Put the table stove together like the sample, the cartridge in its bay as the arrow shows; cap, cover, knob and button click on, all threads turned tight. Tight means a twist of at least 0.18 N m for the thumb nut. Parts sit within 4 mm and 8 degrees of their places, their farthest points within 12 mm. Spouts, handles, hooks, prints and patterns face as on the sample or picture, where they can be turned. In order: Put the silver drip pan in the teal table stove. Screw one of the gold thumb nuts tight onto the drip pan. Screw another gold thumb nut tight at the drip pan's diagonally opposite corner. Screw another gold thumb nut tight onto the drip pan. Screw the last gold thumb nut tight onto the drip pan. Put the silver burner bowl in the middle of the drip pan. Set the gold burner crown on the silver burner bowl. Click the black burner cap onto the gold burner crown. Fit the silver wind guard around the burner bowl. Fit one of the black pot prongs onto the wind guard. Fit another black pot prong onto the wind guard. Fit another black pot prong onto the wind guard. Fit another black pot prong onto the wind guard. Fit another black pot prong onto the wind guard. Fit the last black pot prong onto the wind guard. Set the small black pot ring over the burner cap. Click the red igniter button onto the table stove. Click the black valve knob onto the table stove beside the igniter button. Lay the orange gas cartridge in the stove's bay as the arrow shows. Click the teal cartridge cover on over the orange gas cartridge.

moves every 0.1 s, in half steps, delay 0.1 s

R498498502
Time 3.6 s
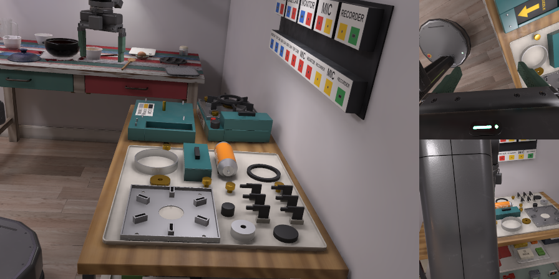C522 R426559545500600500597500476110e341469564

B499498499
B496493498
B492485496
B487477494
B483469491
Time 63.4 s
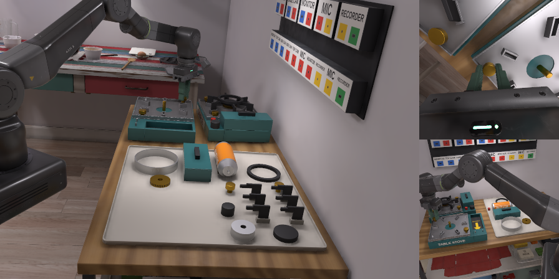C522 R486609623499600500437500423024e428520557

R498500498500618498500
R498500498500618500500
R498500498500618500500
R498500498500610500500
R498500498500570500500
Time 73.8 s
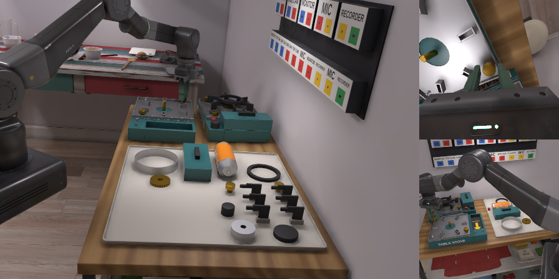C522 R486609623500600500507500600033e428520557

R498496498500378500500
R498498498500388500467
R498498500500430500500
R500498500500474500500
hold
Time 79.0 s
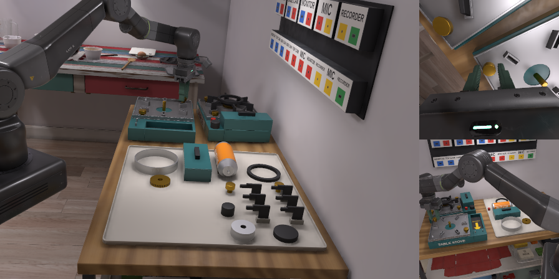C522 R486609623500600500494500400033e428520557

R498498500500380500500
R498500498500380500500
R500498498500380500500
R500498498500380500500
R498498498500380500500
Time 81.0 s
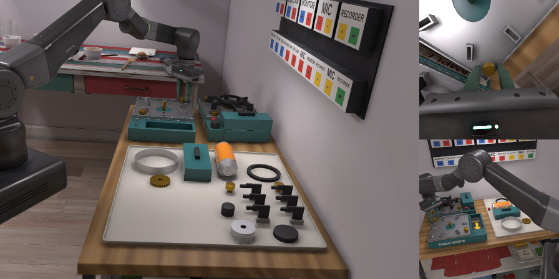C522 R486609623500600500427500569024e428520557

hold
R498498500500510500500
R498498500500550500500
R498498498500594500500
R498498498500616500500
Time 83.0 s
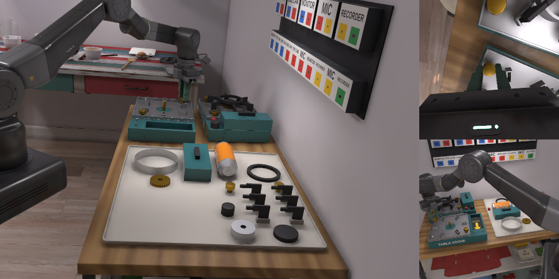C522 R486609623500600500534500406023e428520557

R500498500500620498500
R500498500500622500500
R500498500500622500500
R500498498500620500500
R498498498500620500500
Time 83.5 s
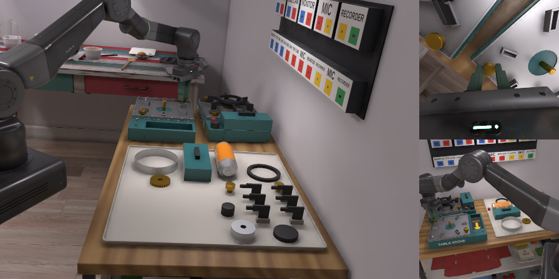C522 R486609623500600500430500429023e428520557

R498498498500622500500
R498498498500622500500
R498498498500612500510
R498498498500570500500
R498498498500526500500
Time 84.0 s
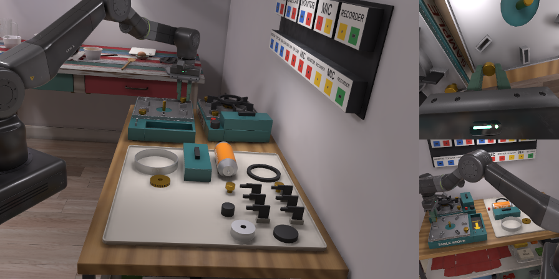C522 R486609623500600500403500526023e428520557

hold
hold
hold
hold
hold
R500498500500450500500
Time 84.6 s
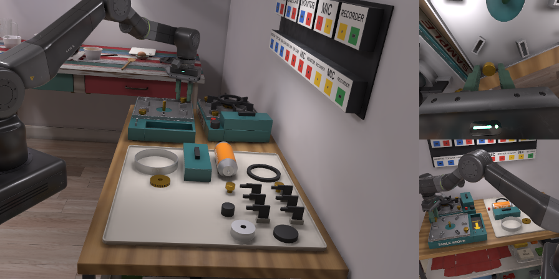C522 R486609623500600500405500530033e428520557

R500498500500400500500
R498498498500382500500
R498498498500380500500
R498498498500378500500
R498498498500380500500
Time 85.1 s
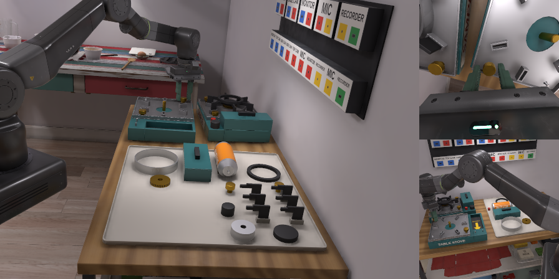C522 R486609623500600500425500434033e428520557

R498498500500380500500
R498498500500380500500
R498498498500378500500
R500498498500378500500
R500498498500380500500
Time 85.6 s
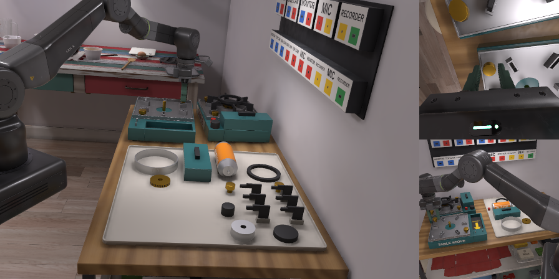C522 R486609623500600500527500404033e428520557

R498500498500380500500
R498498498500380500500
R498498500500380500500
R498498500500380500500
R498498498500388500467
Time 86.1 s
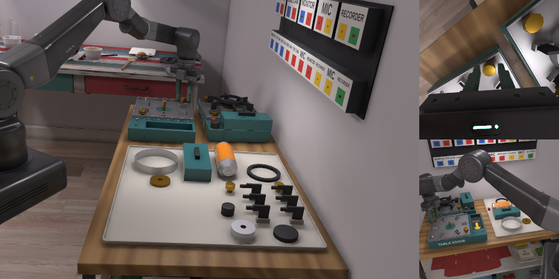C522 R486609623500600500598500482033e428520557

R498498498500428500500
hold
R498498498500496500500
hold
hold
R498498498500508500500
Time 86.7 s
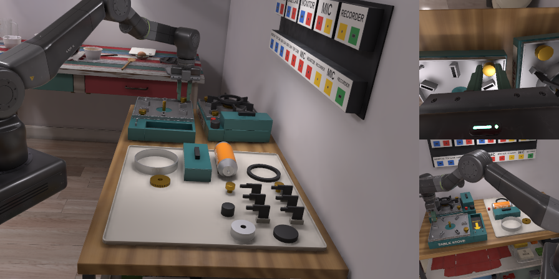C522 R486609623500600500599500514024e428520557

R498498498500544500500
R498498498500582500500
R498498498500600500500
R498498498500604500500
R498498498500604500500
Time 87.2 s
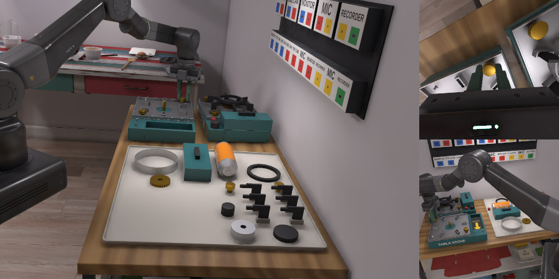C522 R486609623500600500590500456024e428520557

R498498498500604500500
R498498498500604500500
R498498500500604500500
R498498500500604500500
R498498500500604500500
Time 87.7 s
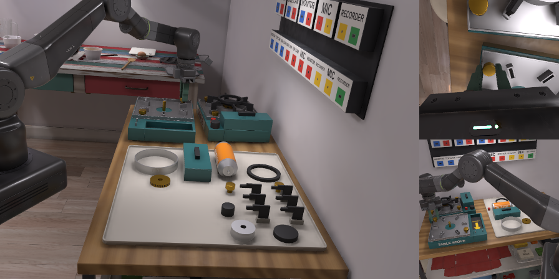C522 R486609623500600500514500401024e428520557

R498498500500604500500
R498498500500604500500
R498498500500606500500
R500498500500604500500
R500498498500596500500
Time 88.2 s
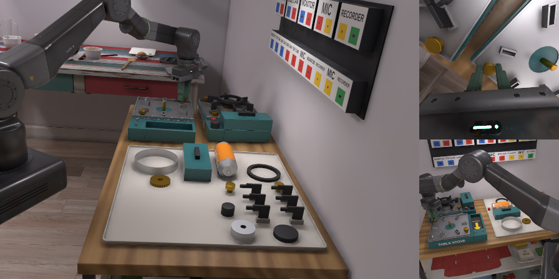C522 R485609623500600500427500431024e428520557

R500498498500586498500
R500498498500582498500
R498498498500580500500
R498498498500582500500
R498500498500576500500
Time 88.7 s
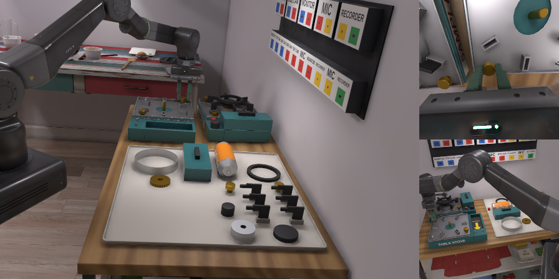C522 R486609623500600500400500501024e428520557

R498500500500548500500
hold
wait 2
R498500498500502500510
R498500498500502500508
hold
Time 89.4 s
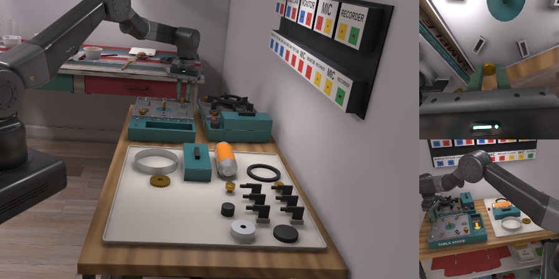C522 R486609623500600500404500529024e428520557

hold
hold
hold
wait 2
R500482496
R501470490502496498508
